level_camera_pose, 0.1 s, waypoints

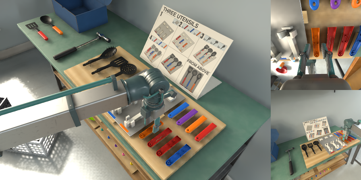R 63 713 512, 0 100 0, 63 0 -77, 35. Base. Camera 776, 0 71 70, 100 0 0
R516678378500600500563500423035 B500500500

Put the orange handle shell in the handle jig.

R516683378
